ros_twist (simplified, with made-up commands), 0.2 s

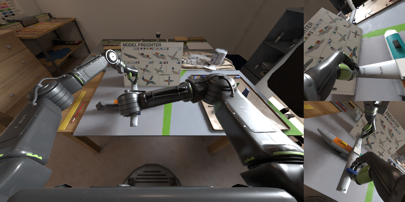R 397 89 98, 0 1 -100, 100 4 0, 12, tips 14 32 124, 23 58 126, 6 60 125, -10 43 56, -22 42 51. L 647 121 94, 1 -1 -100, -52 85 -1, 0, tips 15 -41 124, 24 -50 125, 6 -50 125, -10 -41 60, -22 -40 55. Base. Head 0 49. Camera 100 1 535, 65 0 -76, 0 -100 0

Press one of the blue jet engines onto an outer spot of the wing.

right_twist: {linear: {x: -0.001, y: 0.005, z: -0.001}, angular: {x: 0.00, y: 0.00, z: 0.00}}
right_gripper: {position: 0.000}
right_thumb: {thumb_x: -0.006, thumb_y: -0.063, thumb_z: 0.020}
right_index: {index_x: 0.005, index_y: 0.030, index_z: 0.011}
right_middle: {middle_x: 0.000, middle_y: 0.019, middle_z: 0.011}
right_ring: {ring_x: 0.000, ring_y: 0.000, ring_z: 0.000}
right_little: {little_x: 0.000, little_y: 0.000, little_z: 0.000}
left_twist: {linear: {x: 0.000, y: 0.000, z: 0.000}, angular: {x: 0.00, y: 0.00, z: 0.00}}
left_gripper: {position: 0.000}
left_thumb: {thumb_x: 0.000, thumb_y: 0.000, thumb_z: 0.000}
left_index: {index_x: 0.000, index_y: 0.000, index_z: 0.000}
left_middle: {middle_x: 0.000, middle_y: 0.000, middle_z: 0.000}
left_ring: {ring_x: 0.000, ring_y: 0.000, ring_z: 0.000}
left_little: {little_x: 0.000, little_y: 0.000, little_z: 0.000}
cmd_vel: {linear: {x: 0.000, y: 0.000}, angular: {z: 0.00}}
head: {pan: 0.00, tilt: 0.00}
